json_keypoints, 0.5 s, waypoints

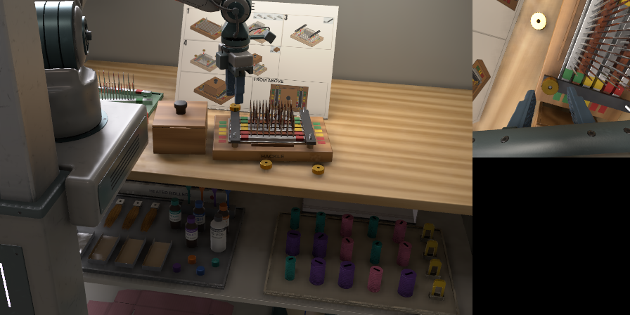R 509 -248 96, 0 0 -100, -84 -54 0, 44. Base. Camera -883 -466 716, 86 13 -49, 16 -99 2
{"arm": {"points": [509.0, -247.9, 216.5, 535.8, -230.7, 96.4, 481.8, -265.0, 96.5]}, "base": [0.0, 0.0, 0.000]}

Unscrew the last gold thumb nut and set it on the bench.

{"arm": {"points": [510.9, -247.6, 184.4, 537.7, -230.5, 64.4, 483.8, -264.8, 64.5]}}
